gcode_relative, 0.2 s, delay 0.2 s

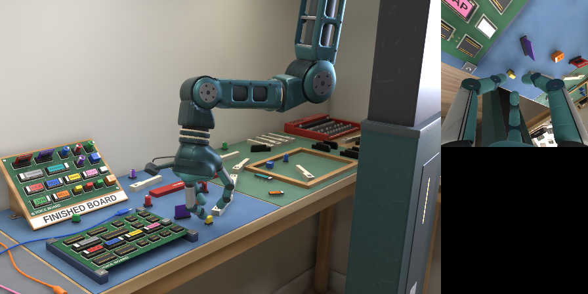R 200 239 49, 2 -38 -93, 16 -91 38, 32, tips 0 -25 152, 21 12 152, -21 12 152. Base. Camera -404 1022 469, 57 -77 -28, -80 -60 2

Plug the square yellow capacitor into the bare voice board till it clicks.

G91 G1 X-0.6 Y-3.4 Z-1.7 A6.1 B1.9 C13.4 S32.0
